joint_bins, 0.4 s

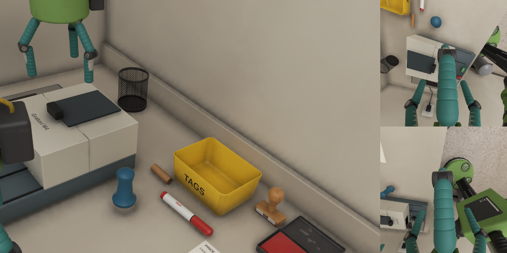R joints 149 -15 -126 39 -17 110 -133, 408 69 299, 0 0 -100, 0 -100 0, 102. L joints -5 139 15 70 134 -109 -2, 375 443 290, 2 4 -100, 1 -100 -4, 89. Torso joints 620. Camera 575 -147 602, 2 83 -55, 99 6 12

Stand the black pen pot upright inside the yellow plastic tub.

128 129 128 129 128 128 128 255 140 106 109 122 75 152 101 189 128
